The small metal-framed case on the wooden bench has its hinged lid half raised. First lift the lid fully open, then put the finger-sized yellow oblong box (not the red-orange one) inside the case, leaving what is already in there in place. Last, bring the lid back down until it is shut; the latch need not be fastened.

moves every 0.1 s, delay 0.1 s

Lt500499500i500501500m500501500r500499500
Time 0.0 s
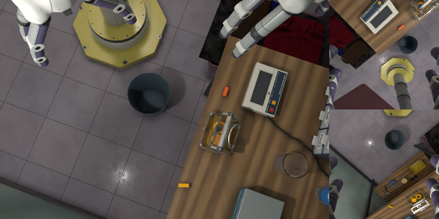C580 R449661323500600500588500547202t529383735i529616735m471616735r471384735e332585308 L565661329500600500412500453202t529617735i529383734m471383734r471617734e613621427

L495504492t500488500i500512500m500512500r500488500e496493497
L488509480499501500500t500488500i500512500m500512500r500488500e490483491
L480514467498502499500t500490500i500511500m500511500r500489500e483473485
L477516458497502499500t500494500i500511500m500511500r500489500e477470480
L475519454496502499500t500495500i500511500m500511500r500489500e474483474
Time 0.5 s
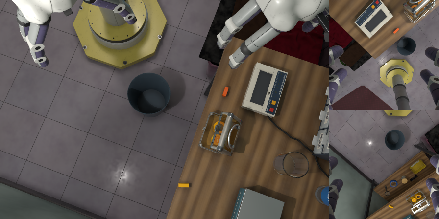C580 R449661323500600500588500547202t529383735i529616735m471616735r471384735e332585308 L559666319500600500411500455180t529603735i529397735m471397735r471603735e609615423

L474521452496502500500t500495500i500511500m500511500r500489500e474499470
L473523452495503500500t500493500i500511500m500511500r500489500
L474520453494503499500t500492500i500511500m500511500r500489500
L476519455493503498500t500492500i500511500m500511500r500489500
L477520456493504498500t500492500i500511500m500511500r500489500
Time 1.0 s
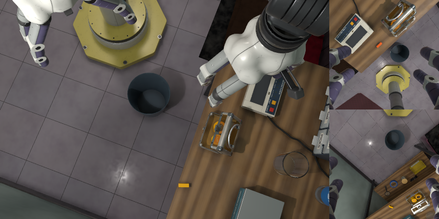C580 R449661323500600500588500547202t529383735i529616735m471616735r471384735e332585308 L547676295501600496409499459151t529592735i529416735m471416735r471584735e593613406

L477522458493504499500t500491500i500512500m500512500r500489500
L474523458492504499500t500491500i500512500m500512500r500488500
L474523457492504498500t500491500i500512500m500512500r500488500
L474523455492505498500t500490500i500512500m500512500r500488500
L475524454491506498500t500490500i500512500m500512500r500488500e472519479
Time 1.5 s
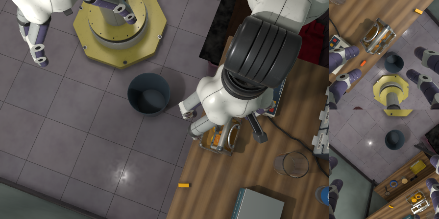C580 R449661323500600500588500547202t529383735i529616735m471616735r471384735e332585308 L534687273502599489406498465118t529578735i529434735m471434735r471566735e577618392

L477524454491506498500t500490500i500512500m500512500r500488500
L480526456490506498500t500489500i500505500m500505500r500495500
L480527455490506498500t500489500i500504500m500504500r500495500
L480530455489507497500t500488500
L479530456489507497500t500498499i500505499m500505499r500495499
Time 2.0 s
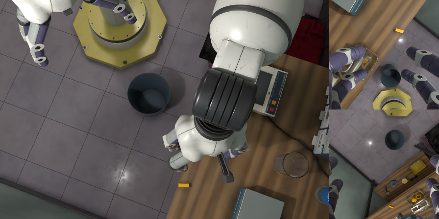C580 R449661323500600500588500547202t529383735i529616735m471616735r471384735e332585308 L523700250502598478403497476088t529560735i529446735m471446735r471554735e559627381

L482531457488508497500t500493498i500515497m500515497r500486497
L486533458487508497500t500496499i500504499m500504499r500496499
L491536460486509497500t500490499i500508499m500508499r500492499
L491537461486509497500t500500501i500492502m500492502r500508502
L493534467487509497500
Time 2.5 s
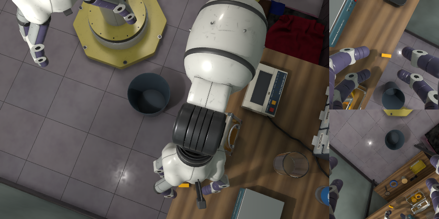C580 R449661323500600500588500547202t529383735i529616735m471616735r471384735e332585308 L516717228501593463400498492068t529549733i529456733m471456733r471544733e543638374

L496527476489507498500i500492501m500492501
L500516486492504499500
L501507494495502500500
hold
hold
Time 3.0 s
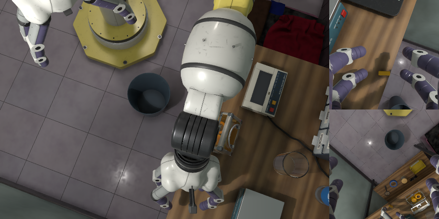C580 R449661323500600500588500547202t529383735i529616735m471616735r471384735e332585308 L514726219500588453400500501080t529553734i529447734m471447734r471552735e540647374

L500502500499500500500t500499500i500501500m500501500r500498500
L499511500t500488500i500512500m500512500r500488500
L498520501500501500500r500488500
L499523502500502500500t500488500i500512500m500512500r500487500
L500519502t500488500i500512500m500512500r500487500
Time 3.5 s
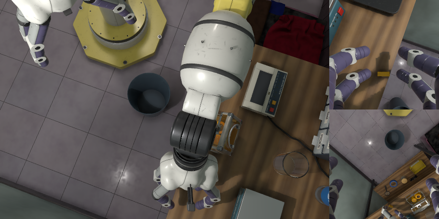C580 R449661323500600500588500547202t529383735i529616735m471616735r471384735e332585308 L514733219499588452400500502056t529540734i529459734m471459734r471540735e541650374

L500509501t500488500i500512500m500512500r500487500
L500502500t500488500i500512500m500512500r500488500
Lt500495500i500505500m500510500r500494500
L501502500t500496500i500505500m500505500r500496500
Lt500499499i500502499m500502499r500496498
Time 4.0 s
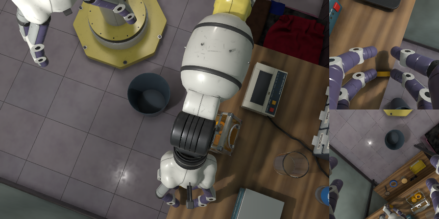C580 R449661323500600500588500547202t529383735i529616735m471616735r471384735e332585308 L514735219499588452400501502027t529526734i529473735m471471735r471528735e542651375

L500502501t500496499i500506498m500506498r500492497
L500496502500499501500t500496498i500506497m500508497r500490496
L501489504500497501500i500505498r500491497
L500486508500493500500
L498489513500489500500i500501500
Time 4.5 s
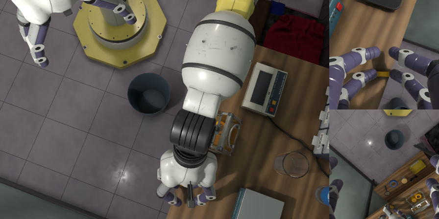C580 R449661323500600500588500547202t529383735i529616735m471616735r471384735e332585308 L514732221500587451400500499016t529521732i529479732m471471735r471526734e544650375

L497494516500486500500
L497496516500486500500
L498495513501488500500
L499496510501491500500
hold
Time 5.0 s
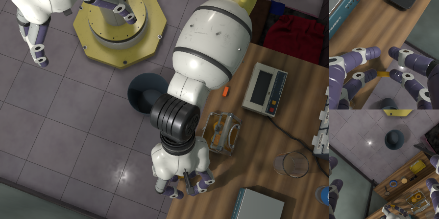C580 R449661323500600500588500547202t529383735i529616735m471616735r471384735e332585308 L514729228512587451403500477015t529521732i529480732m471471735r471526734e550645377

hold
L501500500
L500500500501500500500
hold
hold
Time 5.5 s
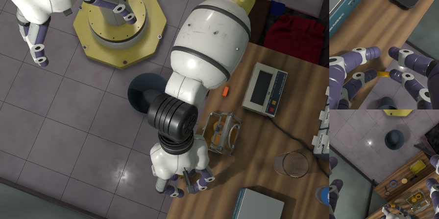C580 R449661323500600500588500547202t529383735i529616735m471616735r471384735e332585308 L514729229513587453403500475015t529521732i529480732m471471735r471526734e549644376

hold
L498499506500496500500
L497499512500491500500
L495499519500486500500
L496499522500483500500
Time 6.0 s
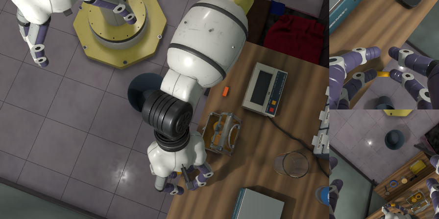C580 R449661323500600500588500547202t529383735i529616735m471616735r471384735e332585308 L513728233517587454407500464015t529521732i529480732m471471735r471526734e550643377

L496497525500481499500
L497497526501481499500
L499497528502481500500
L502498529502480500500
L504498529502480499500
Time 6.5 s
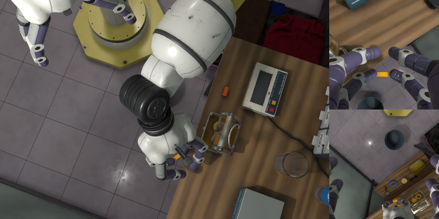C580 R449661323500600500588500547202t529383735i529616735m471616735r471384735e332585308 L512727245530586460422499438015t529521732i529480732m471471735r471526734e551640377

L504498529502480499500
L507497531502480499500
L510497534502480500500
L513497536502480500500
L514497536502481499500
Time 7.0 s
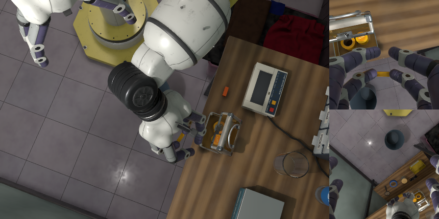C580 R449661323500600500588500547202t529383735i529616735m471616735r471384735e332585308 L516725262542586472447498415015t529521732i529480732m471471735r471526734e552637378

L514498532503484499500
L512499526503487500500
L508499516503492500500
L504500506
hold
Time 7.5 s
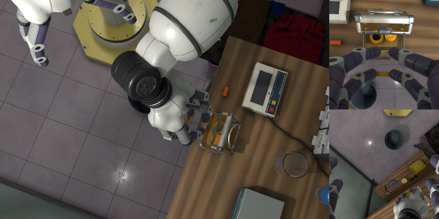C580 R449661323500600500588500547202t529383735i529616735m471616735r471384735e332585308 L522725275546587482466498406015t529521732i529480732m471471735r471526734e558636380

hold
hold
hold
L507504498
L513507495
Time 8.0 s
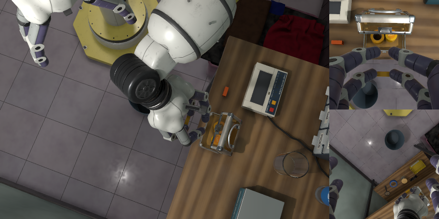C580 R449661323500600500588500547202t529383735i529616735m471616735r471384735e332585308 L522725275547587483466500406015t529521732i529480732m471471735r471526734e557636379

L519508493
L518503492500500501500
L517495493500500502500
L516489494500500503500
L516487494500500503500
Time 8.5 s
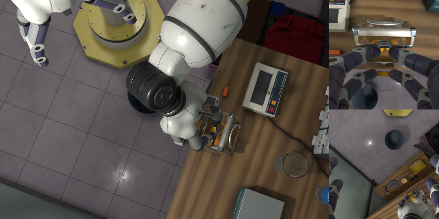C580 R449661323500600500588500547202t529383735i529616735m471616735r471384735e332585308 L531726272546588484467500406015t529521732i529480732m471471735r471526734e559638380

L517488494501500503500
L517489493
L517491493501500502500
L516494494500500502500
L513497495500500502500
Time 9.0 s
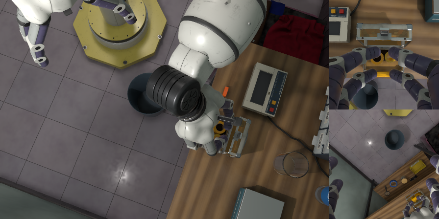C580 R449661323500600500588500547202t529383735i529616735m471616735r471384735e332585308 L540720268541590486467501406015t529521732i529480732m471471735r471526734e563635382

L508504496502499502500
L502511496503497501500
L499517496504496501500
L498519497504496501500
L499516499503497500500
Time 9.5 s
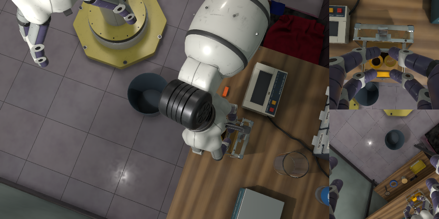C580 R449661323500600500588500547202t529383735i529616735m471616735r471384735e332585308 L542725267538592493471505405015t529521732i529480732m471471735r471526734e559638380

L498513500501498500500
L499510500
L499510500
L499509500
L499507500
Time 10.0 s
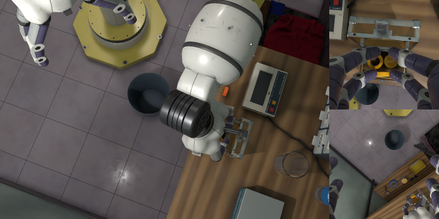C580 R449661323500600500588500547202t529383735i529616735m471616735r471384735e332585308 L541731267538593496473507404015t529521732i529480732m471471734r471526734e555642378

L500505500500500500500
hold
hold
hold
hold
hold
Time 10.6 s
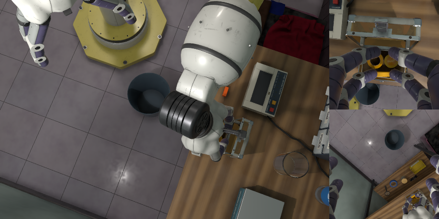C580 R449661323500600500588500547202t529383735i529616735m471616735r471384735e332585308 L541732267538593497473507404015t529521732i529480732m471471734r471526734e554642378

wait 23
Lt500503501i500497501m500505499r500496498
Lt500508502i500492502m500501500r500502500
Lt500510502i500489503m500497501r500505500
Lr500505500
Lm500496501r500504500
L500502500
L501497500i500499500m500495502r500504501
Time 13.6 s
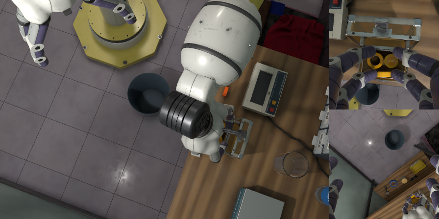C580 R449661323500600500588500547202t529383735i529616735m471616735r471384735e332585308 L541732267538593497473507404036t529531734i529469735m471471734r471530734e554642378

L501490500
L500483500
L499482500m500501500r500499500
L500489500m500502499
hold
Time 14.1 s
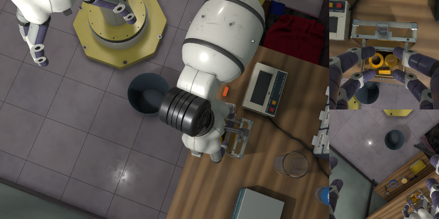C580 R449661323500600500588500547202t529383735i529616735m471616735r471384735e332585308 L541726267538592496473506404037t529531734i529468735m471467735r471533735e555639379

L501500500
hold
hold
Lt500501500i500499500m500499500r500501500
L501497500499502500500t500513500i500487500m500487500r500513500
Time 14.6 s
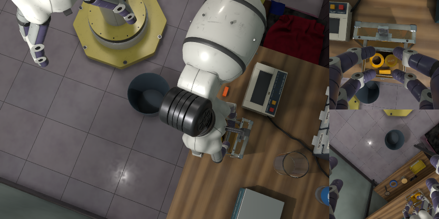C580 R449661323500600500588500547202t529383735i529616735m471616735r471384735e332585308 L541725267538593496473507404037t529531734i529468735m471468734r471532735e555639378

L501494501498503501500t500525500i500475500m500475500r500525500
L502492503497504501500t500531500i500466500m500466500r500533500
L502493503497503501500t500535500i500463500m500463500r500536500
L501493502497503502500t500527500r500526500
L502493500498503502500t500514499i500486499
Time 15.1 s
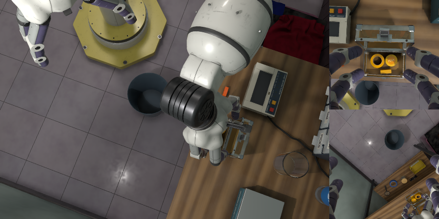C580 R449661323500600500588500547202t529383735i529616735m471616735r471384735e332585308 L542722267537592490468502405120t529573735i529427736m471427735r471572735e563636382

L511497497
L521502492
L524504491500500501500
L520503494
L512500497
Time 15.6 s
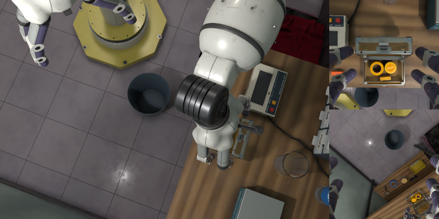C580 R449661323500600500588500547202t529383735i529616735m471616735r471384735e332585308 L548722265535593488466501406136t529581734i529419735m471420735r471580735e565637383

hold
hold
hold
Lt500491501i500505500m500505500r500495500
Lr500491500
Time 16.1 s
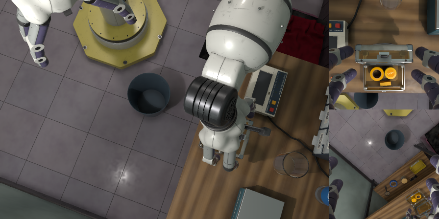C580 R449661323500600500588500547202t529383735i529616735m471616735r471384735e332585308 L551722264535593487466500406137t529581734i529419735m471420735r471581735e566637384

Lt500494500i500505500r500496500
L499500500t500500499i500505500m500505500r500496500
Lt500501500i500505500m500505500r500497500
Lt500499500i500504500
Lt500500501i500502500m500501500r500499500
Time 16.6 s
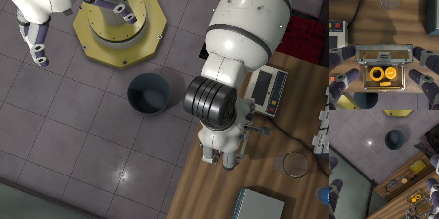C580 R449661323500600500588500547202t529383735i529616735m471616735r471384735e332585308 L551722264535593487466500406121t529574735i529427735m471428735r471572735e566637384

Lm500501500
Lt500499500i500503500m500502500r500498500
hold
L499500500500500499500
L494500502499499497500t500499500i500503500
L487499504498499495500t500498500i500504500m500501500
L481499506497500492500r500499500
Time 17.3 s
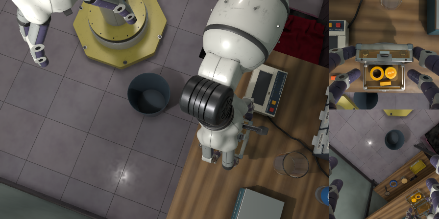C580 R449661323500600500588500547202t529383735i529616735m471616735r471384735e332585308 L550722265537592487467500406120t529573735i529428735m471430735r471570735e566637384

L477500508497500490500
L476504508497500489500i500503500
L476507508497500490500
L479509508498500493500
L480510507
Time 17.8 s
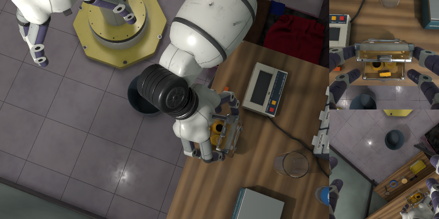C580 R449661323500600500588500547202t529383735i529616735m471616735r471384735e332585308 L538723269553583480466499406119t529573735i529428734m471430735r471570735e560635381

L482512506502499502500
L483514505503499506500
L486517504503500507500
L491518503503500507500
L494517503502500506500
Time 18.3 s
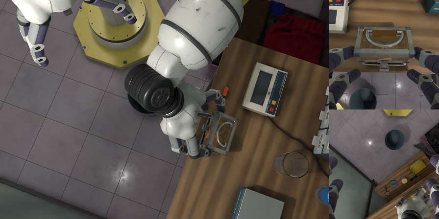C580 R449661323500600500588500547202t529383735i529616735m471616735r471384735e332585308 L530731271547587484467500406119t529573735i529428735m471430735r471570735e558640380

L496513501
hold
hold
hold
hold
L500501500t500499500i500502500
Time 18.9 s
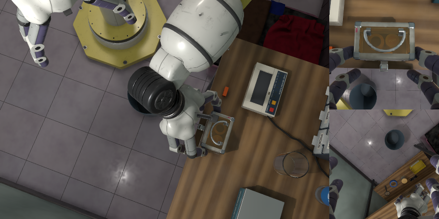C580 R449661323500600500588500547202t529383735i529616735m471616735r471384735e332585308 L529734272545588484467500406119t529573735i529428734m471430735r471570735e559642380

L500502500i500501500
L500502501t500501500i500499500m500499500r500501500
L499499501t500504500i500497500m500496500r500504500
L497491501t500505500i500494500m500494500r500506500
L493481502t500516500i500484500m500482500r500518500
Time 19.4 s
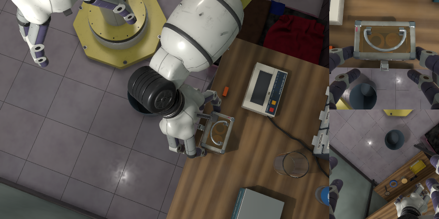C580 R449661323500600500588500547202t529383735i529616735m471616735r471384735e332585308 L529734272545588484467500406124t529575735i529426735m471428735r471572735e559642380

L487469504t500513500
L481463507501500500500t500508500i500491500
L475461509
L471465510
L472470510
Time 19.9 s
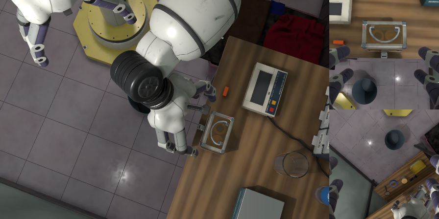C580 R449661323500600500588500547202t529383735i529616735m471616735r471384735e332585308 L518716275544588483466499406151t529589735i529411735m471412735r471588735e556632379

L478477509
L488487505
hold
hold
hold
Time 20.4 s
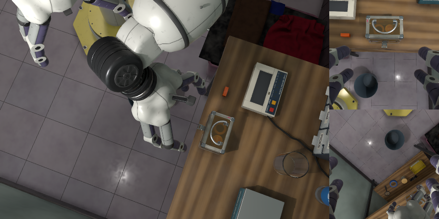C580 R449661323500600500588500547202t529383735i529616735m471616735r471384735e332585308 L512710278544588484467500406151t529589735i529411735m471412735r471588735e553629379

hold
hold
hold
hold
hold
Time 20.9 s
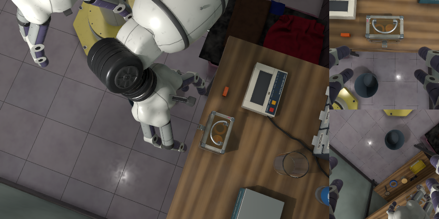C580 R449661323500600500588500547202t529383735i529616735m471616735r471384735e332585308 L512710278544588485467500406151t529589735i529411735m471412735r471588735e553629378

hold
hold
hold
hold
hold
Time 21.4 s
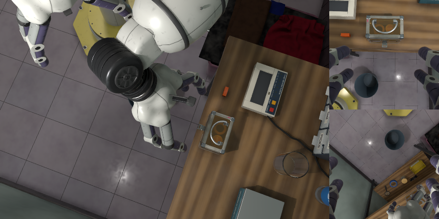C580 R449661323500600500588500547202t529383735i529616735m471616735r471384735e332585308 L512710278544588485467500406151t529589735i529411735m471412735r471588735e553629378

done
